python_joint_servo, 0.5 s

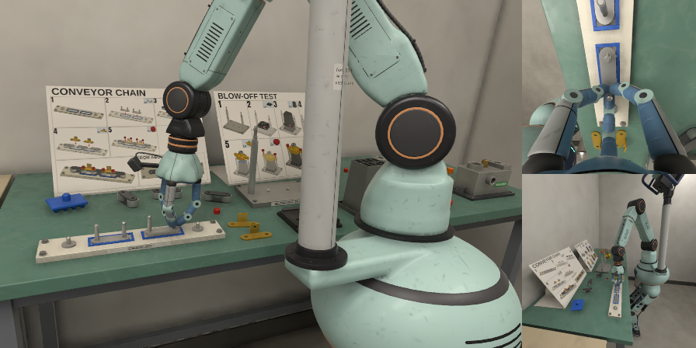R joints -49 28 121 4 24 78, 245 344 42, -6 11 -99, 83 -54 -11, 2, tips 0 -8 146, 8 4 147, -8 5 146. Torso joints 290. Base. Camera -490 492 394, 86 -40 -31, -40 -91 7
arm.servo_j([-0.848, 0.488, 2.108, 0.072, 0.421, 1.360])
arm.gripper.move(0.002)
arm.move_thumb(0.000, -0.008, 0.146)
arm.move_index(0.008, 0.004, 0.147)
arm.move_middle(-0.008, 0.005, 0.146)
torso.move(0.290)
base.move(0.000, 0.000, 0.000)

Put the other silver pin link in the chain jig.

arm.servo_j([-0.846, 0.499, 2.108, 0.075, 0.411, 1.354])
arm.gripper.move(0.001)
arm.move_thumb(0.000, 0.004, 0.139)
arm.move_index(-0.010, -0.006, 0.135)
arm.move_middle(0.008, -0.003, 0.136)
